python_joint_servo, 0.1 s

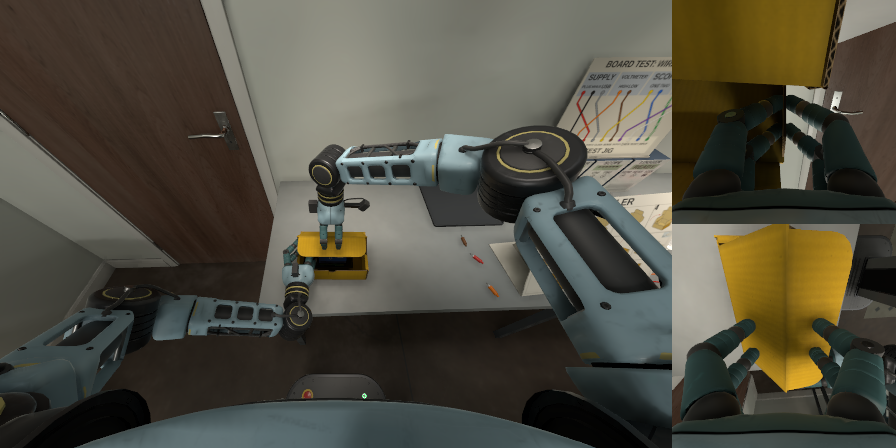R joints 97 5 -115 73 107 -71 -117, 486 13 949, -5 0 -100, -100 0 5, 58, tips 18 -37 131, 19 37 131, -19 38 131, -19 -37 131. L joints 42 32 -104 100 -45 -86 28, 486 106 882, 99 5 -14, -6 100 -6, 0, tips 18 7 130, 19 -6 130, -19 -6 131, -19 6 131. Torso joints 761. Base. Head 0 52. Camera 129 1 1454, 61 0 -79, 0 -100 0
right.servo_j([1.691, 0.081, -2.002, 1.267, 1.873, -1.235, -2.041])
right.gripper.move(0.058)
right.move_thumb(0.018, -0.037, 0.131)
right.move_index(0.019, 0.037, 0.131)
right.move_middle(-0.019, 0.038, 0.131)
right.move_ring(-0.019, -0.037, 0.131)
left.servo_j([0.741, 0.561, -1.823, 1.753, -0.792, -1.503, 0.491])
left.gripper.move(0.000)
left.move_thumb(0.018, 0.007, 0.130)
left.move_index(0.019, -0.006, 0.130)
left.move_middle(-0.019, -0.006, 0.131)
left.move_ring(-0.019, 0.006, 0.131)
torso.move(0.761)
base.move(0.000, 0.000, 0.000)
head.move(0.001, 0.906)

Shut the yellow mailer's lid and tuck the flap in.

right.servo_j([1.686, 0.077, -2.003, 1.258, 1.872, -1.235, -2.045])
right.move_middle(-0.019, 0.037, 0.131)
right.move_ring(-0.019, -0.038, 0.131)
left.servo_j([0.741, 0.561, -1.821, 1.752, -0.789, -1.501, 0.493])
left.move_thumb(0.018, -0.012, 0.121)
left.move_index(0.019, 0.021, 0.112)
left.move_middle(-0.019, 0.024, 0.111)
left.move_ring(-0.019, -0.026, 0.109)
head.move(0.003, 0.906)
